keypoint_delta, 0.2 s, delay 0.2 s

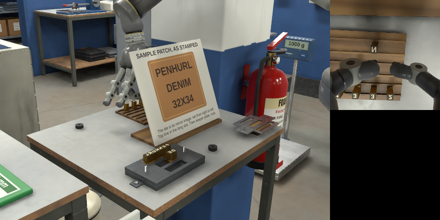R -62 374 1101, 16 97 -16, -71 0 -70, 13, tips 0 -20 158, 30 121 160, 0 17 160, -30 124 157. Base. Camera 446, 0 35 94, 100 -1 0

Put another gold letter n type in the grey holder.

R520525502506499501500499495t500500500i500504496m500500500r500500500 B500500500
